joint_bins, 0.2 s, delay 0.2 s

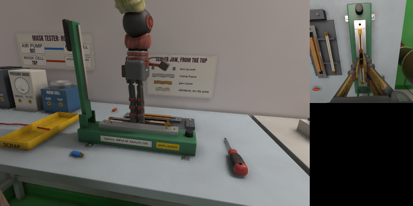R joints 33 12 37 95 0 36 -110, 477 -284 98, 1 -1 -100, -97 22 -1, 11. Torso joints 268. Base. Camera -34 -313 296, 96 -4 -29, -4 -100 3

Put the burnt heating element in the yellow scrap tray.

128 128 128 128 128 128 128 0 128 128 128 128
